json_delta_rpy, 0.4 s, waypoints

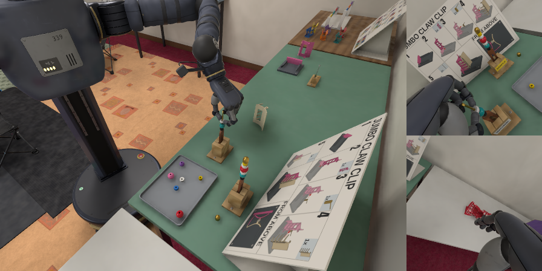R 477 -294 384, 0 0 -100, 100 0 0, 96, tips 15 -12 123, 21 106 124, 4 106 125, -13 107 122, -28 104 102. L 549 312 142, 0 -3 -100, -100 -6 0, 3, tips 17 -33 106, 18 -58 109, 7 -45 63, -10 -42 56, -22 -41 51. Base. Camera 903 -51 584, -56 44 -70, 63 77 -1

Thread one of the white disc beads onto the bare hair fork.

{"right": {"position": {"x": -0.8, "y": 0.4, "z": 0.9}}, "left": {"position": {"x": 0.0, "y": 0.0, "z": -6.0}, "rotation": {"roll": 0.1, "pitch": -0.5, "yaw": -0.5}, "grip": 0.00, "thumb": {"thumb_x": 0.0, "thumb_y": -1.0, "thumb_z": -1.0}, "index": {"index_x": 0.0, "index_y": 2.0, "index_z": -1.0}, "middle": {"middle_x": 0.0, "middle_y": -0.1, "middle_z": 0.0}, "ring": {"ring_x": 0.0, "ring_y": -1.0, "ring_z": 0.0}, "little": {"little_x": 0.7, "little_y": 0.7, "little_z": 0.5}}, "base": {"forward": 0.2, "left": 0.0, "turn_left": 0.0}}
